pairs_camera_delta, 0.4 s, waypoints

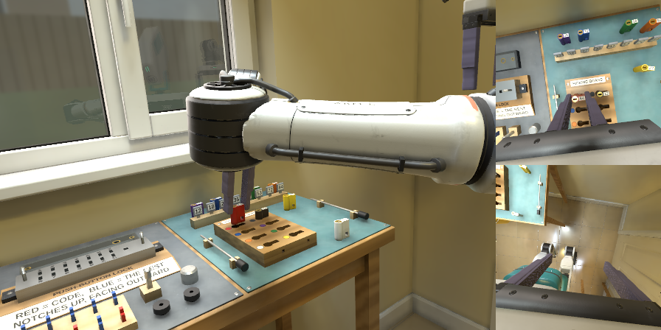R 510 -179 719, 9 97 22, 83 -19 52, 128. L -24 88 735, -6 93 37, 83 -15 53, 33. Base. Camera 1174, -9 -97 -22

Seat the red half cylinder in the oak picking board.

R: position x=+0 y=+0 z=+0 | L: position x=+3 y=+25 z=+5 rotation rx=+1.0 ry=+0.6 rz=-0.9 grip=-10 | base forward=+0 left=+0 turn_left=+0.0
